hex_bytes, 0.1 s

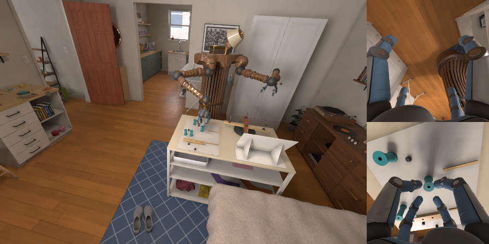R 261 883 1401, 0 100 0, 31 0 -95, 49, tips 0 -34 179, 34 0 179, 0 34 179, -34 0 179. L 1243 710 2050, 0 100 0, 6 0 -100, 195, tips 0 110 179, 110 0 179, 0 -110 179, -110 0 179. Base. Camera 1790, 3 53 85, 100 -6 0

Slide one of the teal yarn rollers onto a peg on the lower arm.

807807826800800800C00800800800800800800800800800800800800800800800800800800000800800800800800800800800800800800800800800800
